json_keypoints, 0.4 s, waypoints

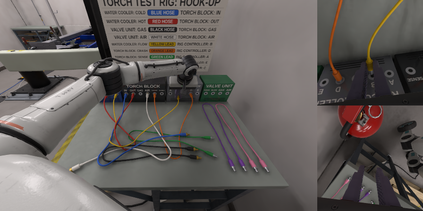R 339 -341 181, 11 17 -98, -85 53 0, 27. L 693 193 76, 39 20 -90, -46 89 0, 14. Base. Head 28 41. Camera 145 39 485, 67 35 -65, 46 -89 0
{"right": {"points": [325.8, -361.5, 298.9, 359.0, -354.1, 181.4, 318.9, -328.8, 181.2]}, "left": {"points": [646.5, 168.9, 183.9, 685.5, 208.1, 76.1, 701.2, 178.2, 76.2]}, "base": [0.0, 0.0, 0.000], "head": [0.480, 0.710]}

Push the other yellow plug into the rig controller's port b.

{"right": {"points": [325.7, -361.5, 299.0, 358.8, -354.1, 181.4, 318.8, -328.8, 181.3]}, "left": {"points": [647.7, 170.9, 184.2, 689.9, 204.0, 76.4, 699.2, 186.3, 76.5]}}
